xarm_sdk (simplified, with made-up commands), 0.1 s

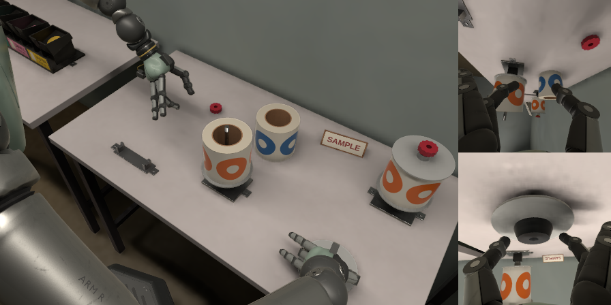R 601 -331 848, 48 32 -81, -56 83 0, 84, tips 0 -52 145, 23 103 129, 0 50 147, -23 99 133. L 477 249 959, 35 -53 -77, 83 55 0, 55, tips 0 38 145, 23 -100 131, 0 -34 146, -23 -102 129. Base. Camera 216 -582 1682, 30 59 -75, 90 -45 0
right.set_servo_cartesian([601.1, -330.5, 847.8, -179.8, 35.5, -146.2])
right.set_gripper_position(567)
right.move_thumb(0.0, -51.8, 144.7)
right.move_index(23.0, 102.9, 128.9)
right.move_middle(0.0, 50.0, 146.9)
right.move_ring(-23.0, 98.6, 132.6)
left.set_servo_cartesian([477.4, 248.5, 958.9, 179.7, 39.5, 123.3])
left.set_gripper_position(370)
left.move_thumb(0.0, 38.4, 145.1)
left.move_index(23.0, -100.3, 131.3)
left.move_middle(0.0, -34.1, 146.5)
left.move_ring(-23.0, -102.5, 129.1)
base.move(0.0, 0.0, 0.0)

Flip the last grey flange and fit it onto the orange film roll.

right.set_servo_cartesian([603.9, -328.8, 840.5, -179.7, 35.5, -146.2])
right.move_thumb(0.0, -51.9, 144.6)
right.move_index(23.0, 102.2, 128.8)
right.move_middle(0.0, 50.4, 146.9)
right.move_ring(-23.0, 102.7, 128.6)
left.set_servo_cartesian([477.3, 248.5, 958.9, 179.7, 39.6, 123.3])
left.set_gripper_position(344)
left.move_thumb(0.0, 35.4, 144.6)
left.move_index(23.0, -103.3, 128.4)
left.move_middle(0.0, -30.2, 146.0)
left.move_ring(-23.0, -101.9, 129.9)
base.move(0.0, 0.1, 0.0)
